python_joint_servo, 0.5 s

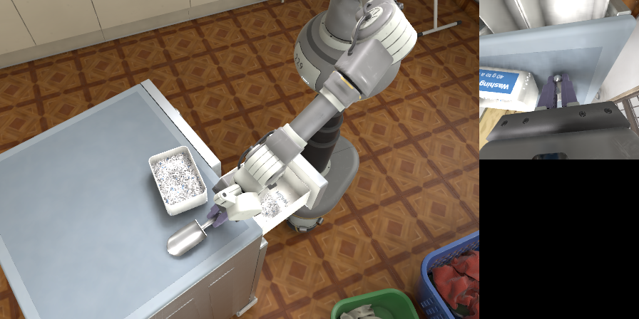R joints -62 71 -42 72 33 28 8, 604 381 140, 49 -4 -87, -24 95 -18, 14. Torso joints 250. Camera 719 739 1021, -22 -47 -85, -92 39 2
arm.servo_j([-1.089, 1.230, -0.730, 1.262, 0.571, 0.485, 0.145])
arm.gripper.move(0.014)
torso.move(0.250)

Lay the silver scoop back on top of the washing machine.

arm.servo_j([-1.089, 1.230, -0.729, 1.265, 0.571, 0.483, 0.144])
arm.gripper.move(0.032)
